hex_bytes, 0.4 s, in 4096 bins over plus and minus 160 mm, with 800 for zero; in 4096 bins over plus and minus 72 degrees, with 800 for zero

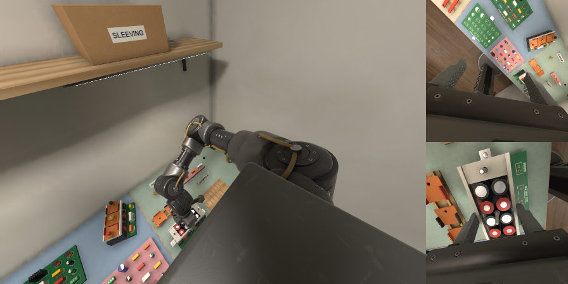R -121 726 223, 0 100 -1, 73 0 -69, 69. L -470 248 -84, 0 100 0, 14 0 99, 110. Base. Head -52 44. Camera 806, 0 69 72, 100 0 0

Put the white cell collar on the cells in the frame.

803800815800800800677800800800800800800000800800800800800
